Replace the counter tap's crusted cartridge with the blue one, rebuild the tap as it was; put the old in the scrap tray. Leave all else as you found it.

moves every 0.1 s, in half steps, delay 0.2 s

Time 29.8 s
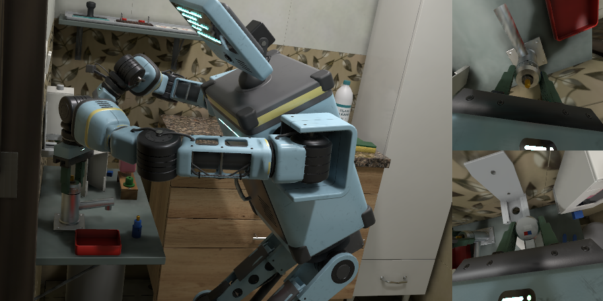C517 R403612644441579484473500596041e460591723 L416639584500600500465500406046e476590535

L500500500500456500500
L500498500500416500500
L500498500500396500500
L500498500500392500500
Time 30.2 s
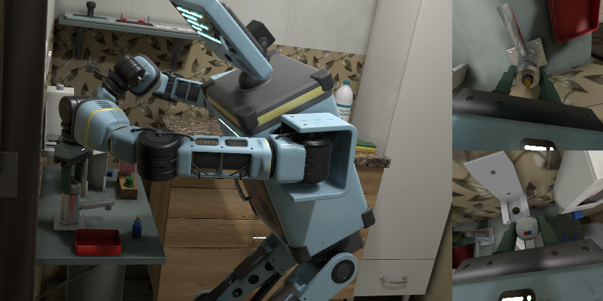C517 R403612644441579484473500596041e460591723 L416639584500600500478500402046e476590535

L500498500500392500500
L500498500500392500500
L500498500500392500500e501512504
L502498500500394500500
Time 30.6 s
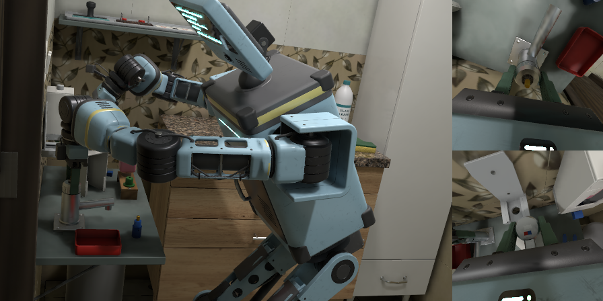C517 R403612645441579484473500596041e460591723 L416639584500600500553500415046e476591535

L502498500500394500500
L502498500500392500500
L502498500500392500500
L502498500500394500500
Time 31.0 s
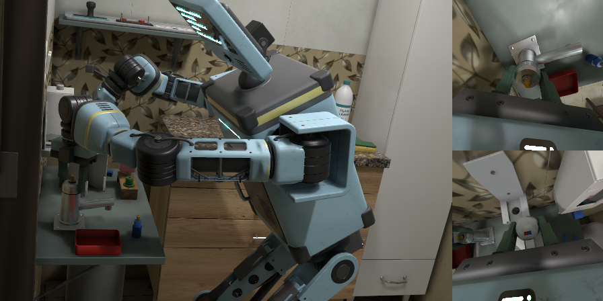C517 R403612645441579484473500596041e460591723 L416639584500600500598500478046e476593536

L502498500500394500500
L502498500500400500500
L502498500500436500500
L504498499500476500500
